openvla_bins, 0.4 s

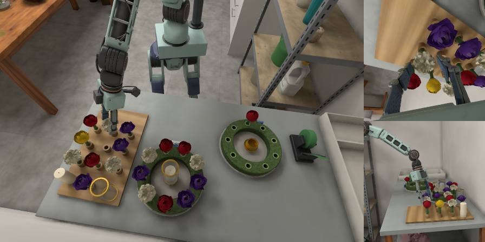R -286 7 698, -33 64 69, 53 74 -42, 65. Base. Camera 716, 4 -53 -85

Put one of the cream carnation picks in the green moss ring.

128 129 129 128 128 128 96 128 128 128
